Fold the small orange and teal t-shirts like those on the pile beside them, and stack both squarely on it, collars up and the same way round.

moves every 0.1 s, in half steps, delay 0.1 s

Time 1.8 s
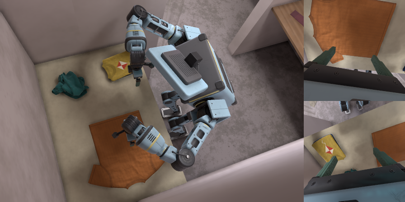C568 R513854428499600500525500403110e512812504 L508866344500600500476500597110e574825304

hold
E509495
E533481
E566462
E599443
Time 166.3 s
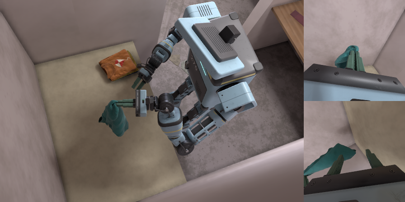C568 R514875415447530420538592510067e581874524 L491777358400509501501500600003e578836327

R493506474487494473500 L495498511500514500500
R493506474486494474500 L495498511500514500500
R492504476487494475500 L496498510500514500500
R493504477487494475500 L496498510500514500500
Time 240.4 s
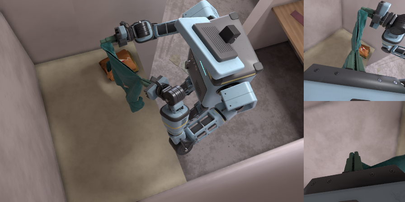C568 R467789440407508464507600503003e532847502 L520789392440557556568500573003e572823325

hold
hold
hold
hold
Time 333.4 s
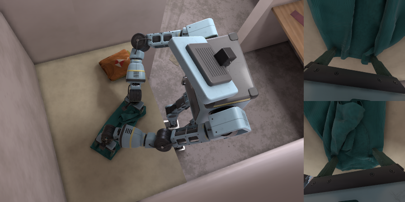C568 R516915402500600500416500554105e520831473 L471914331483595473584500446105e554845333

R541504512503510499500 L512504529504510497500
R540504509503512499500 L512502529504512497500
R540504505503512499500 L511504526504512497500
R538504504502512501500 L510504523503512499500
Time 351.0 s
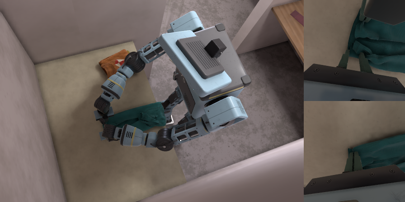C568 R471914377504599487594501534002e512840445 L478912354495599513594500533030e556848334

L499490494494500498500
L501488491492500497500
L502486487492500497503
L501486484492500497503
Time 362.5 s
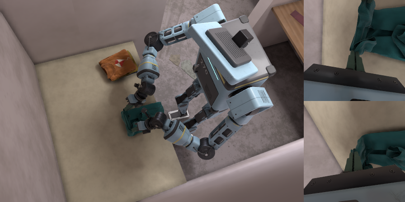C568 R502888388447578467574561527002e541841482 L514887356438578493575561526002e616859327

R470498487 L470500484 B483498500
R467498487 L470500487 B483498500
R470500487e495488482 L470500487 B483499500
R471500485e495488482 L471500485 B484499500
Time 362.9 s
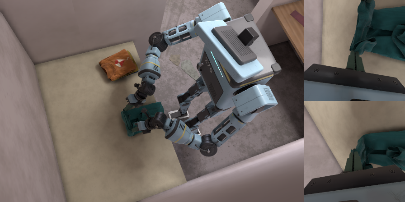C568 R503887388447578467574561527002e547839481 L514887357438578493575561526002e619857331

R470500487e497490483 L473500486 B484499500
R472500488497500501500 L470498487 B485498500
R473498489 L472498488 B485498500
R473498489 L473500489 B485499500
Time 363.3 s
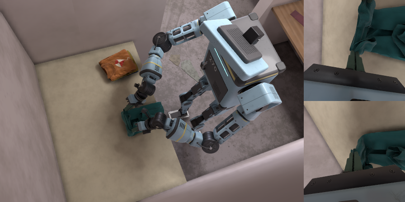C568 R503887388447578466574562526002e553838480 L514887357438578493575561526002e620855335

R475500488 L476500489 B486499500
R476500489 L477500487 B487499500
R476500489 L476500489 B487499500
R477500491 L478500490 B487499500
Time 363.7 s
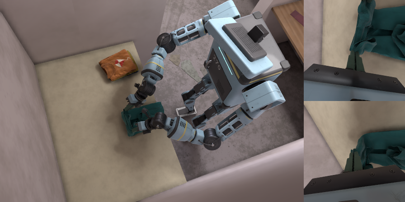C568 R503888388447578466574562526002e559836478 L514887357438578493575561526002e622852339

R480498491 L481498489499498502500 B488499500
R481498489 L481498489 B489499500
R481500492 L481502492 B490499500
R483500493 L481500492 B491499500
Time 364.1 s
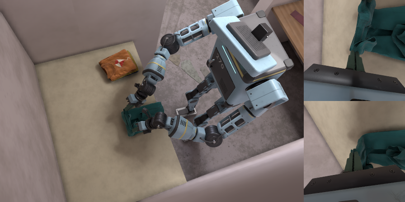C568 R503887388447578467574562526002e564834476 L514887357438578492574562526002e624850343

R485500494 L484500491 B492499500
R486500493 L487500494 B492499500
R487500494 L489500495 B493499500
R489500495 L489498495 B494500500
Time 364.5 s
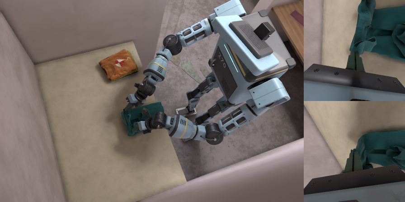C568 R503887388447578466574562527002e567833474 L514887357438578492574562526002e624849345

R491500496 L491500496 B495500500
R493500495 L492502497 B496500500
R494500498 L493500495 B497500500
R496500499 B498500500
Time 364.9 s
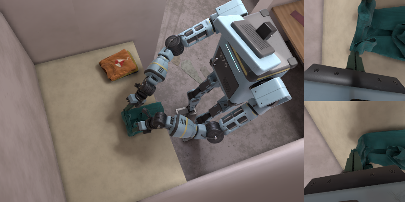C568 R503887388447578467574562526002e569832473 L514887357438578492574562526002e625848347

R496500499
L498500499
hold
hold
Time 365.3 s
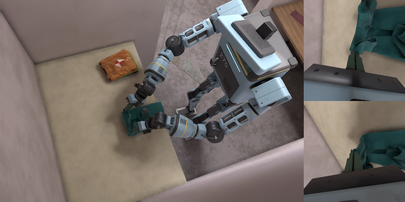C568 R503887388447578466574562526002e570832472 L514887356438578492574562526002e625847347

hold
R515482506499500504500 L515482506499500504500
R531466511497500508500 L531466511497500508500
R539464517496500509500 L539464514496500509500
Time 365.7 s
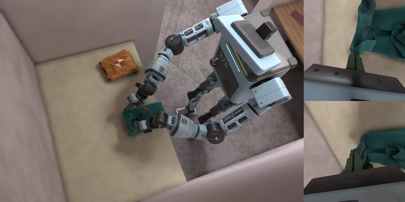C568 R506884389445576466572564526002e568833477 L517883358435576492572564526002e628849344

R542472517496500509500 L540472515496500509500
R541482514496500509500 L542482517498500511500
R543492515498500511500 L542490517498500511500
R546502517499500509500 L545502516497500508500
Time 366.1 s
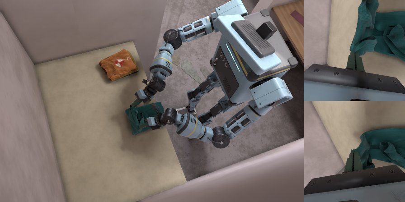C568 R515879392439571464567570524002e568836487 L526879361430571490567570524002e637854340

R551514518498500506500 L550512519498502506500
R552526519498500506500 L554526520498500506500
R555536518498500506500 L555536518498500506500
R554544520498500506500 L556542521497500505500
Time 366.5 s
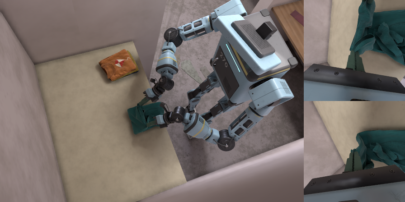C568 R525883396436567463564573523002e569841492 L537883365427568489564573523002e644858339

R555546518498500506500e519530522 L555546518497500505500
R552544519 L552544519498500506500
R549540517499500504500 L549540517498500506500
R546538517499500504500 L546536517498500503500
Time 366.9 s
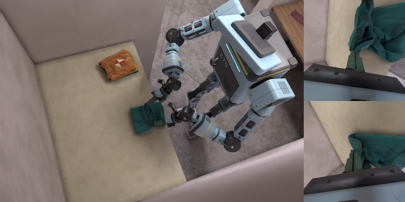C568 R539893401434564462561576522002e575850498 L550893369424564488561576522002e659866339

R543534515 L542532517
R539530514499500502500 L540530515499500502500
R537530513 L540530513498500503500
R537528513499500504500 L538528512
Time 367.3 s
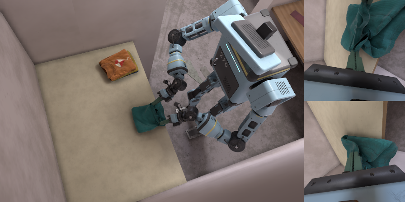C568 R548900404433563461560577521002e579855502 L559900373423563487560578521002e668869340

R535526512 L535526512501500503500
R533526513 L533526513501500503500
R529522510499500502500 L528524512
R517514507 L517514507499500502500
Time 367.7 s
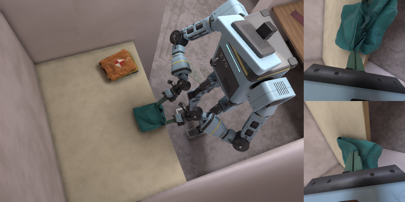C568 R555906406431561461558579521002e583859504 L566905375422561487558579521002e675871341

hold
hold
hold
hold
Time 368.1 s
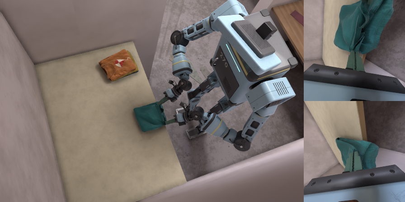C568 R555906407431561461558579521002e584859504 L567906375422561487558579521002e676871342

hold
R509508504499502504500e502502501 L509508504499500502500
R518514510498502506500 L518514510498500506500
R519514511498500506500 L519514511497500508500
R515508510498500506510 L515508510498500506510
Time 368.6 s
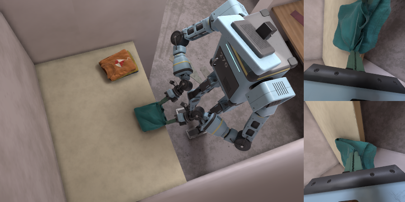C568 R558908408429559461556580519002e585861505 L569908377420559487556580520002e679872343

R510504507498500506507 L510504507499500504507
R505502503498500503512 L508502503498500503507
R504500501498500503500 L504500501498500503500
R506498502501500503510 L503498502498500503514
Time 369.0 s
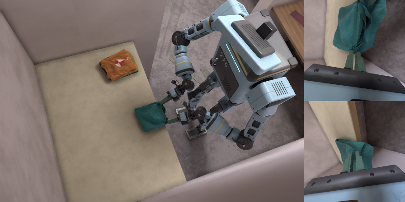C568 R560909409427556460553583518017e587862506 L571909378418556486553582519017e682873344

R506498502501500503500 L503496502
R506498502498500503504 L506498502501500503505
R509500504498500503500 L511498502499500504500
R515498506499500504505 L515498506498500506505
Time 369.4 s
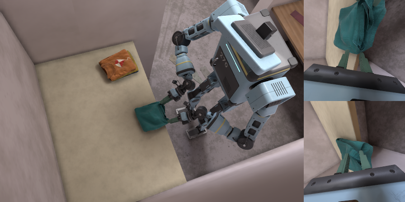C568 R561909409426554459551584518030e587862506 L572908378417554486552584518031e683873344

R522496507498500506500 L523498509498500506500
R528498509498500506505 L529498510498500506504
R534498514498500506500 L534496511497500505500
R539498514498500506505 L539498514497500505505
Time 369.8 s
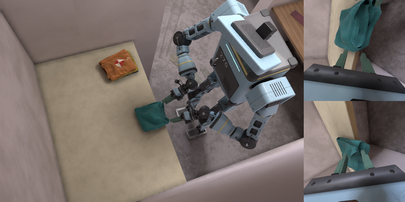C568 R566908411424550459548586517040e590865508 L578908380415550485548586517040e690873346

R543498515498500506500 L544498518498500506500
R544496513e515510506 L543498515499500504500
R528498509499500502500e508504503 L528496509
R508500503499500502500e503502499
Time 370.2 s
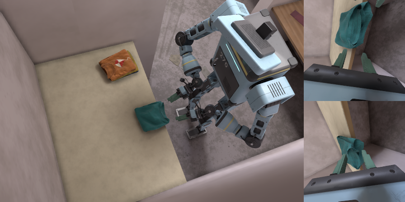C568 R576907415422547458545588516045e594867510 L587907383413547484545588516045e698872347

Re501500498
hold
R500500500500500500511 L497502501499500502511
R495508497499504504500 L492510502499502504500
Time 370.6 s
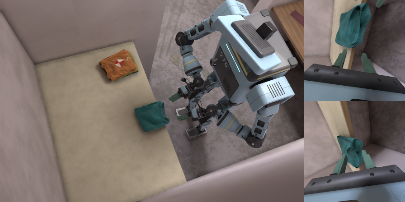C568 R576907415422546458544588515048e594867510 L587907383413547484545588516045e698873348

R487514494499506509512 L484516501499506509521
R483516493500506510500 L480520501498506511500
R483516493500506510511 L480520501499506509511
R483516493500506510500 L480520501500506510500
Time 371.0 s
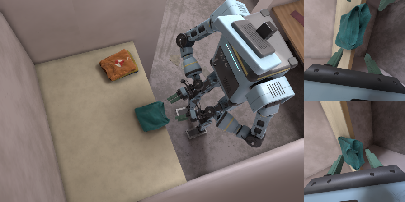C568 R573910414418542461540591514067e595868507 L584910384410542486540591513067e697873349

R483518493499506509510 L482520502499506512511
R484516492498508511500 L483520503498504511500
R485516494499508512511 L482518502499504509510
R485516494500506510500 L480518501499506509500
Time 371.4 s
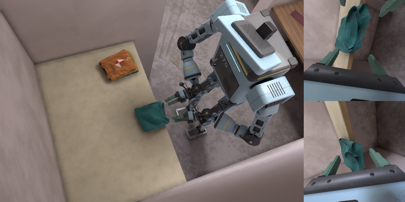C568 R569914412413534465532594510095e598870501 L579915384406534490533594511095e695875352

R483516493500506510511 L480518501499506512511
R484516491499506509500 L482520502499506512500e483506510
R487514494499506509500 L483520503499504509500
R492508497 L489510502
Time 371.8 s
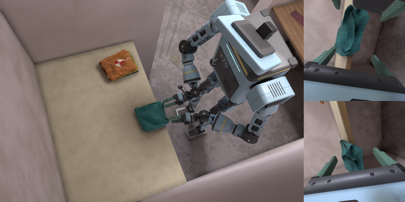C568 R566917410409527469526596509110e601871495 L575919385404526494525596509110e691876355

L497504501500502500500
L500500500
hold
R496502499 L496500499
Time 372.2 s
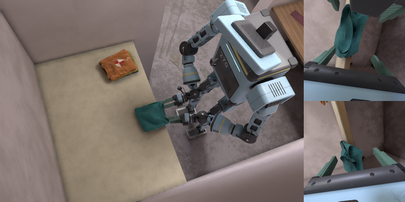C568 R565918410408526470524597509110e601871495 L574920385403525495524597509110e691876355

R477500494 L474498492
R460498487 L452498484499498502500
R457498488500502500500e481488485 L448496484
R464498490 L457496488
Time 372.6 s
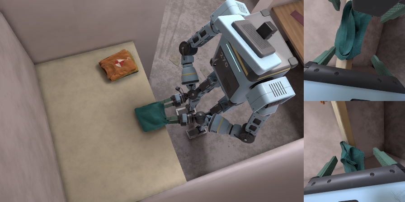C568 R561918409408526470524597509110e600870494 L569919383403524494524597508110e687877355

R476496493 L471492492
R483494496500500500494 L483490496500500500494
R494492498 L494488498
R498488499500500500485 L500484500502500501487
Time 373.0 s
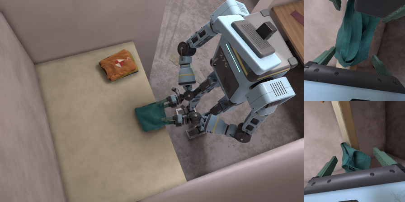C568 R554917407408526471524597509104e597869492 L562918381403524494524597508104e682877355

R503486499 L507484500
R503488502502500501486 L511486502500500500486
R506488502 L509486504
R508488503500500500484 L511486505500500500483
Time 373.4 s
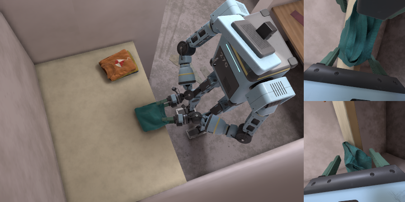C568 R555914407408526471524597509080e596868493 L563914382403524494523597509080e684877354

R508490503 L509486504
R508490503500500500484 L508488503500500500484
R504490501 L503490502
R500492500500500500491 L500494500500500500492
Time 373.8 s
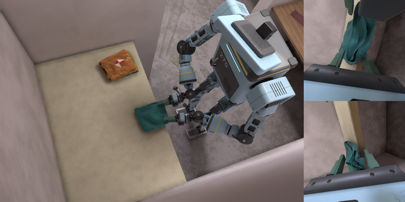C568 R557912408408526471524597509050e596868494 L565911382403524494524597509050e685876353

hold
R497500501
hold
hold
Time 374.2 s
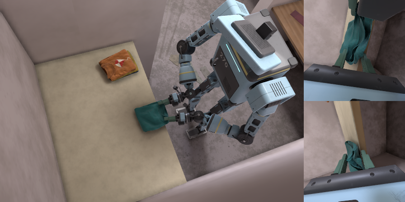C568 R556911408408526471524597509042e596868495 L565911382403524494524597509042e685876353

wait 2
R501504498500500500490 L500506500500500500490
R503510499500500500490 L502510501501500498490
R504512501498500499490 L503512502501500498490
R504512501498498499490 L503512502500500500490
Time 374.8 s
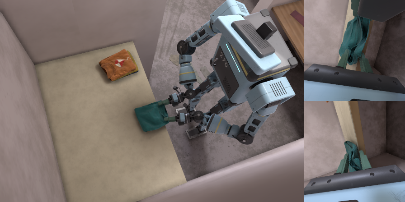C568 R557913408408526471524597509032e596869494 L565913383403525494524597509028e685876353

R504512501500498500490 L503512499500500500490
R504510501500500500490 L503512499500500500490
R503506499500500500490 L502508501500500500491
R500502500500500500493 L500502500500500500494
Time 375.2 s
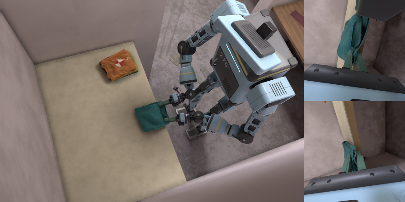C568 R558915408408526470524597509012e597869494 L566915383403524494524597509010e685877355

R500500500500500500494 L500502500501500498495
hold
hold
L501502498498500499500
hold
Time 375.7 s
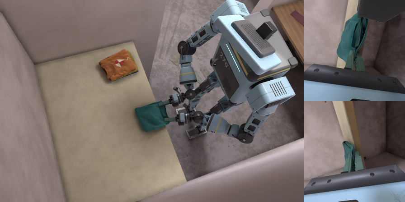C568 R557914408408525470524597508007e597869494 L566915383403524494524597509007e685877355

hold
L502504501
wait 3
R491490499502500497500 L493492495502500497500
R482478495503500492500 L486478493503500492500
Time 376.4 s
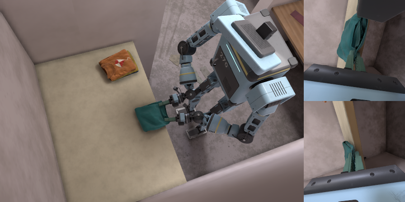C568 R557914408408526470524597508007e597869494 L566914383403525494524597509006e685877354

R475468490503500492500 L480470491504500491500
R473466489503500492500e474480499 L476466493504500491500
R471462490506500492500e471478497 L474462492504502491500
R466454489507502490500e472478495 L471454490507504490500
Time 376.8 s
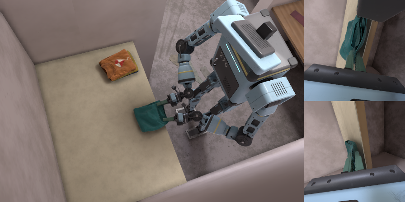C568 R552908406410532471530595511007e591865494 L561907381405531495530595511006e679874347

R463450487507504490500e472478491 L466450486508504488500
R461444483505504489500e470474487 L460444485508502488500
R461440483505502489500 L459442486506502487500
R460438485507502490500 L459440486506504487500
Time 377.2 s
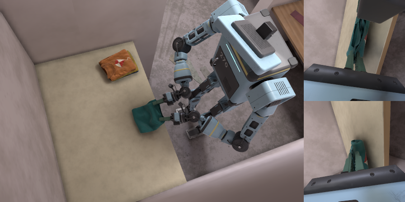C568 R544896403412541475538591515007e585859492 L553896378408539499538591515006e668867337

R463440487508504488500 L463440487508504488500
R467440487506504487500 L469442489508504488500
R475444490505504489500 L477446491508504488500
R485450494507502490500 L485450494508502488500
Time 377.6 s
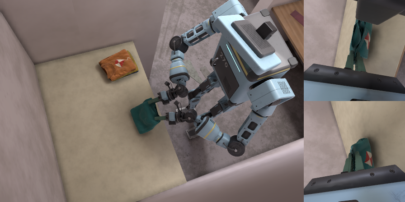C568 R536883400415549479546587518007e579853488 L546883376411546504546587518006e658858330

R491454499508498491500 L494454501508498491500
R494456505509496494500 L497456508509496494500
R494458513508494496500e476474510 L498458513509494494500
R493458517508494496500 L496460519509492494500
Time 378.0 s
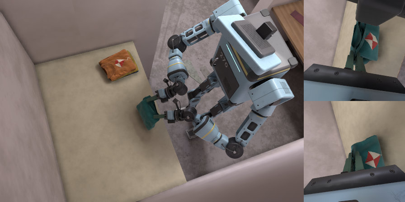C568 R534873400419555481551583524007e575848488 L544873376414551506551582524006e653855328

R491460523511494495500 L495460525509492494500
R491462528511494495500 L495462533511494495500
R489462534509494494500 L493462539509494497500e464496521
R488464538509494494500 L494464544508494496500
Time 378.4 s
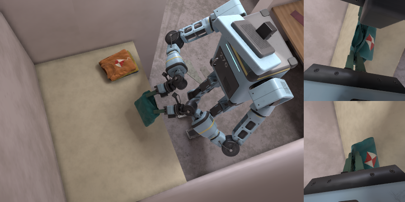C568 R532865405421559482552579532007e572844491 L543865381416554505553579532006e648854331

R487466544508492496500 L495464550509492494500
R486468549508492496500 L494468554509492494500
R487468551509494494500 L494468559509494494500
R486468553511494495500 L496470563511494495500
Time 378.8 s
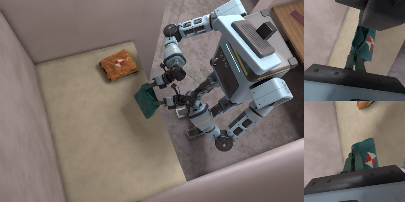C568 R529857416425564481553575540007e567838502 L542857393418557504554574540006e636854341

R485472558511494495500 L500472568509492497500
R484474562509494494500 L502474572508492496500
R484474566509494494500 L501474576509494494500
R486478563508494496500 L504478573509494494500
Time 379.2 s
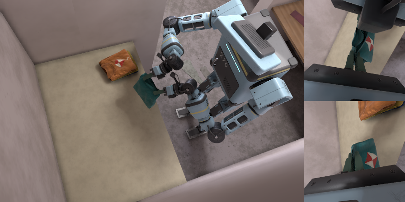C568 R526850429429568483554569548007e566833514 L542851408420560504554569548006e627854354

R490488539 L503488546
R497498512503498499500
hold
L501500496502500501500
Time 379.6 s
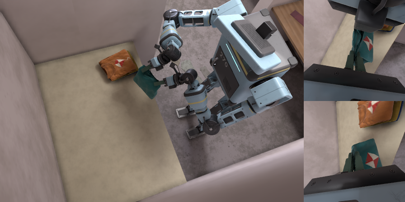C568 R524848436430569483554567551007e566832519 L542848417421561504554566551006e624853359

R500500500
hold
hold
L500500500
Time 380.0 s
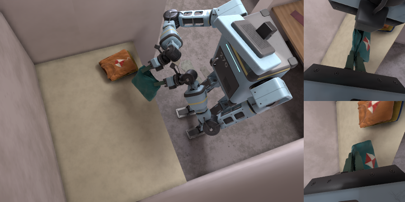C568 R524848436430569483554567551007e566832519 L542848416421561504554567551006e624854359

hold
hold
hold
hold
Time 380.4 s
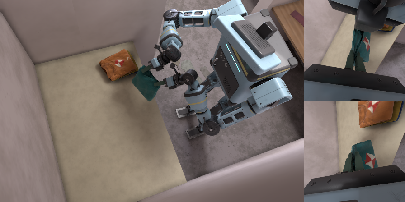C568 R524848435430569483554567551007e566832519 L542848416421561504554566551006e624854359

hold
hold
hold
hold
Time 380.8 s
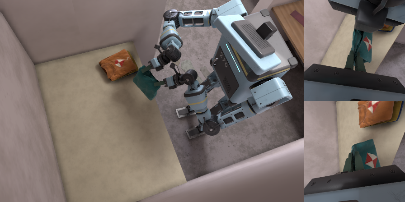C568 R524848435430569483554567551007e566832519 L542848416421561504554566551006e624854359

hold
hold
hold
hold
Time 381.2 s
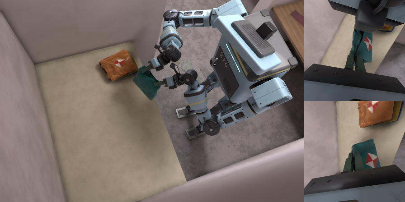C568 R524848435430569483554567551007e566832519 L542848416421561504554566551006e624854359

hold
Re506516495
Re517542482
Re526560472
